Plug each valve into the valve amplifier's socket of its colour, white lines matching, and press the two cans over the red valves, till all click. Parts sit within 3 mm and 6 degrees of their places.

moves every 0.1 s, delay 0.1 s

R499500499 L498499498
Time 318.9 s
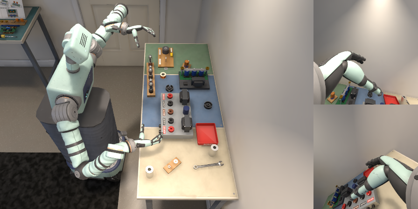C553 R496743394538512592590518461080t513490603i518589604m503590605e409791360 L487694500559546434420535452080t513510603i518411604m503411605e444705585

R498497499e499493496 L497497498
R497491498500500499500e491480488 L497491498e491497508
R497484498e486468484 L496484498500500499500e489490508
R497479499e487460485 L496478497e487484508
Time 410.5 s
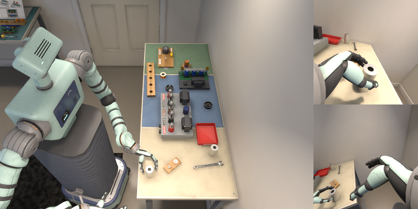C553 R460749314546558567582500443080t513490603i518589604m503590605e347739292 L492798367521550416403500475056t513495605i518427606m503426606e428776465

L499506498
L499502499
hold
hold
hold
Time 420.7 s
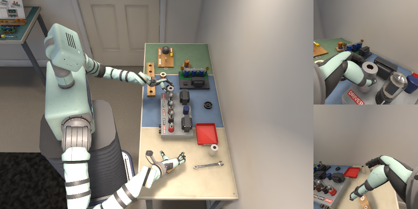C553 R520749367507558581600500491080t513490603i518589604m503590605e431739292 L523786494568556452442499418034t514487605i518441605m503439605e407767516

hold
Lt500492499i500505499m500503499
Lt501500500i500501500m500501500
Lt500501500i500499500m500499500
Lt500501500i500498500m500498500
Lt500501500i500497500m500497500
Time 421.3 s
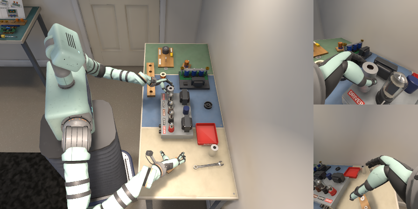C553 R520749367507558581600500491080t513490603i518589604m503590605e431739292 L523786494567556452442499418037t514489605i518440606m503439605e407767516

Lt500502500i500497500m500497500
Lt500504500i500493500m500494500
Lt499501500
hold
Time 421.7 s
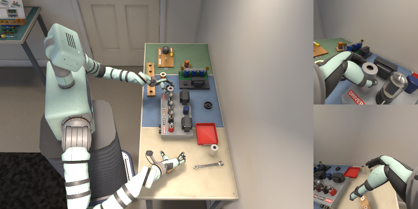C553 R520749367507558581600500491080t513490603i518589604m503590605e431739292 L523786494568556452442499418043t514491605i518436606m503435605e407767516

hold
L499496500
L499489500t500499500
L498482499e509494506
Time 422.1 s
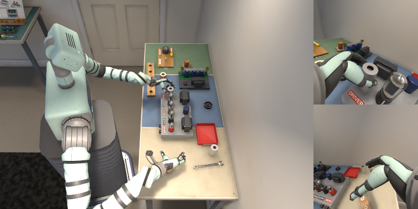C553 R520749367507558581600500491080t513490603i518589604m503590605e431739292 L523786494567556452442499418047t513491605i518432606m503431605e407767516

L496476498501500499500e509493507
L495479498
L497490499
hold
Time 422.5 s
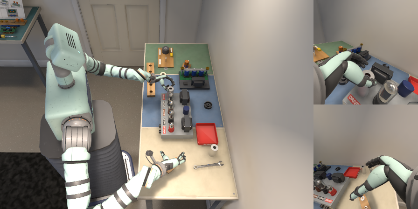C553 R520749367507558581600500491080t513490603i518589604m503590605e431739292 L523777493568556452442500418046t513490605i518432606m503431605e408765519

hold
hold
L499499499506500504500t500497500i500503500m500503500
L499498498512500508500t500492500i500508500m500508500
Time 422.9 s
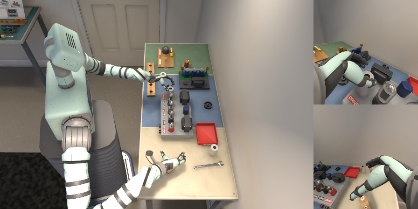C553 R520749367507558581600500491080t513490603i518589604m503590605e431739292 L523777493567557453442501418046t513490605i518432606m503431605e408765519

L500498498514499509500t500488500i500512500m500512500
L500499498514499509500t500488500i500511500m500512500
L500500497514499510500t500494499i500505499m500502500
L500500497514498510500t502478493i499515495m500508497e524495494
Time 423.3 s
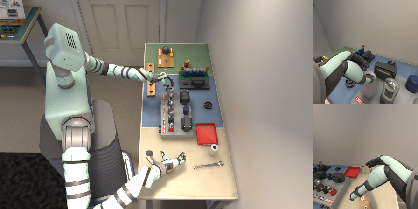C553 R520749367507558581600500491080t513490603i518589604m503590605e431739292 L523777493559574468442510419022t513479605i518443606m503444605e414764518

L500500498514498510500t500498500i500502500m500501500
L499500498513498509500t501484494i500511497m500507498
L499503498508499505500t499508502i501495502m500499501
L499506499t499507502
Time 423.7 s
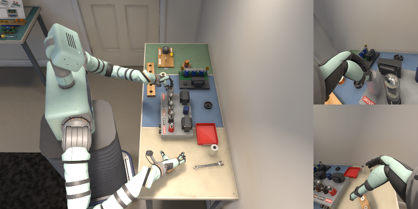C553 R520749367507558581600500491080t513490603i518589604m503590605e431739292 L523778492548586485443518420003t514466602i518453603m503448604e422763514

L498508500i500493502
L498510501
L499513501t499506501
L499515500t498508502m499499502
